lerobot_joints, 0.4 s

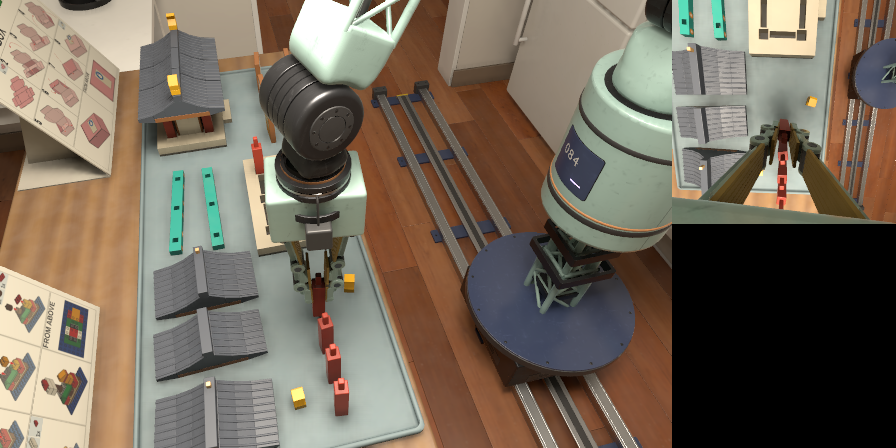R joints -17 42 107 0 30 114, 749 225 111, 1 0 -100, -99 11 -1, 19. Torso joints 151. Camera 820 652 771, -15 -63 -76, -97 23 0
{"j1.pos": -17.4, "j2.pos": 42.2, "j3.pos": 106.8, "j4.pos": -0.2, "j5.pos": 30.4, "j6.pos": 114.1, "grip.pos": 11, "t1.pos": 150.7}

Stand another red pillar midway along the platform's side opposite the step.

{"j1.pos": -12.0, "j2.pos": 39.8, "j3.pos": 107.0, "j4.pos": 0.2, "j5.pos": 33.0, "j6.pos": 107.2, "grip.pos": 6, "t1.pos": 150.6}
